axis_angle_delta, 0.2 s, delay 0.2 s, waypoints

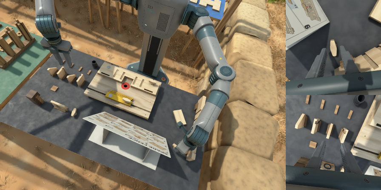R 623 -378 1001, -1 0 -100, -18 98 0, 42. L 784 397 857, 0 0 -100, -91 42 0, 38. Base. Camera 1047 154 1748, -48 -6 -87, -34 93 13

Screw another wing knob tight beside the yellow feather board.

right position: 0.0 0.0 0.0
left position: -0.1 0.1 -3.2; rotation: -0.03 -0.06 1.00 0.4
base: 0.0 0.0 0.0
